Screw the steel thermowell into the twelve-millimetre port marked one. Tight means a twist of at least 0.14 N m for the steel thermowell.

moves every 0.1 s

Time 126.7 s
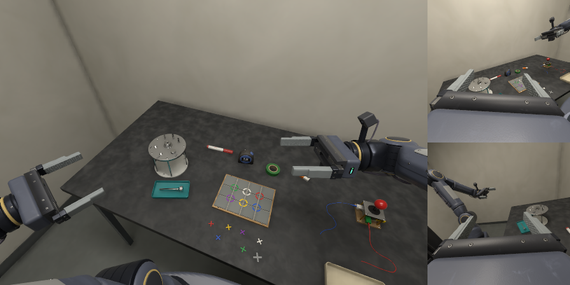C544 R539586322401507507509522597110e590544250 L426592314571507570568520429110e432540235

R500500499 L500500499500500500460
L504504503499500503460
L511510508497501507460
L517517514495502511500
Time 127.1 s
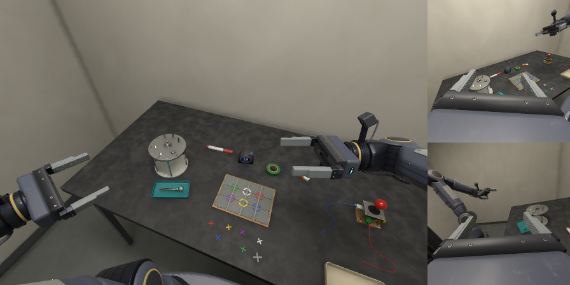C544 R539586322401507507509522597110e590544250 L429595317571514569565522428094e433540235

L520522517494502513460
L522524519493502515460
R500499499 L523525520492502517462
L522525519493501517500
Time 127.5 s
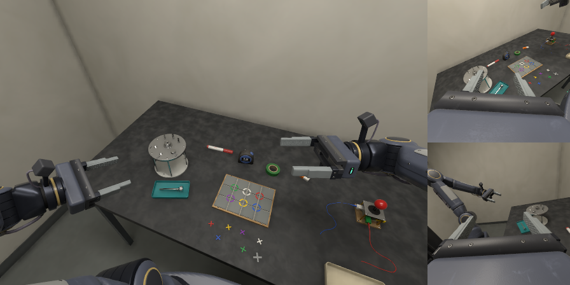C544 R539586322401507507509522597110e590544250 L438606326568537564557528423061e434539235

L521525518493502517500
L519525517492502517500
L518525518492502517500
L518525517493502517500
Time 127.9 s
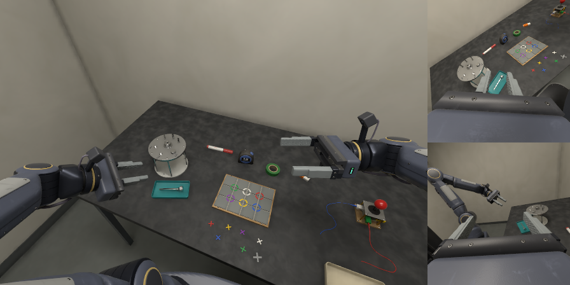C544 R539586322401507507509522597110e589544250 L446617333558559556547532418035e433538238

L517524516493502517500
L515523515492502517500
L514523514492501517500
L513523513492502517500
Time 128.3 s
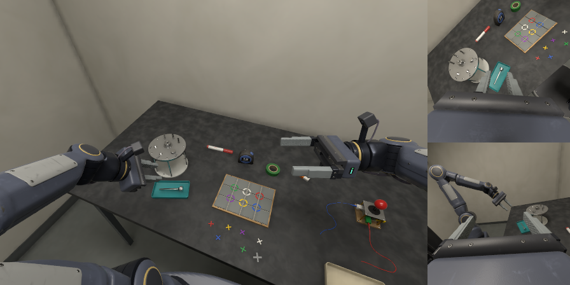C544 R539586322401507507509522597110e589544250 L453627340543577547536533413035e432537247

L512522512493502517500
L512521512493502517500
L511520512493502517500
L510520511492502516500
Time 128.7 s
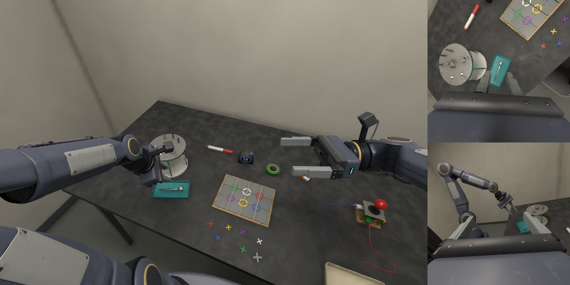C544 R539586322401507507509522597110e589544250 L458636346523590536525530408035e430537261

L508520510492502516500
L507520509493502517500
L506519509493502518500
L505518509493502517500
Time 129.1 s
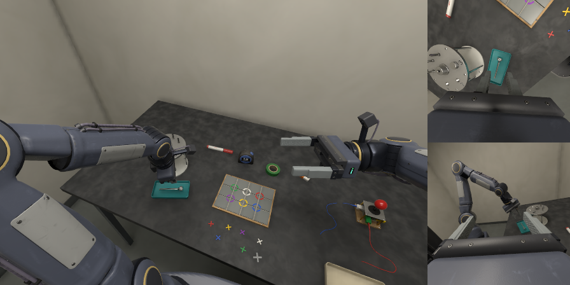C544 R539586322401507507509522597110e589544250 L461645350501597525515524404035e426541280

L504518509493502517500
L503517508493502517500
L504517507493502518500
L503516506493502518500
